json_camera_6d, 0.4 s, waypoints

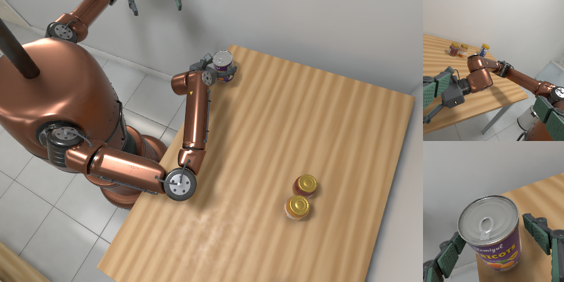R 48 -326 1058, 54 -47 70, 83 46 -32, 103. L -179 -441 837, 31 93 -19, -93 25 -26, 138. Camera 917, -14 -39 -91
{"right": {"position": [0.048, -0.326, 1.058], "rotation": [0.172, -0.753, -0.635, 0.825, 0.463, -0.324], "gripper": 0.103}, "left": {"position": [-0.179, -0.441, 0.837], "rotation": [0.193, -0.258, -0.947, -0.932, 0.254, -0.259], "gripper": 0.138}}

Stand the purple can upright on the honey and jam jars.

{"right": {"position": [0.050, -0.326, 1.063], "rotation": [0.173, -0.753, -0.634, 0.826, 0.462, -0.324], "gripper": 0.049}, "left": {"position": [-0.178, -0.441, 0.837], "rotation": [0.193, -0.258, -0.947, -0.933, 0.251, -0.259], "gripper": 0.138}}
